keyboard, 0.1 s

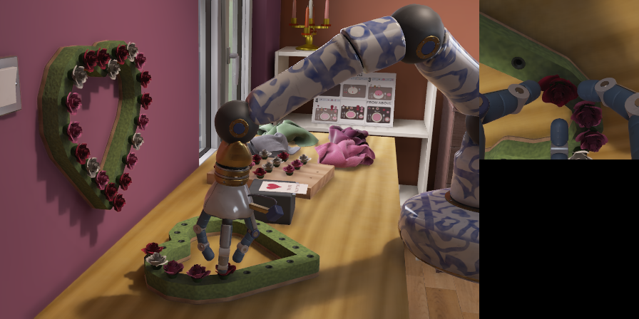R -23 452 972, -8 100 5, -87 -5 -49, 40, tips 0 -28 146, 24 14 146, -24 14 146. Base. Camera 529, 0 27 96, 100 -1 0

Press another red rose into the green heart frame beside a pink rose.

> r3 s1 x20 thumb 0 3 0 index -3 -2 0 middle 3 -2 0
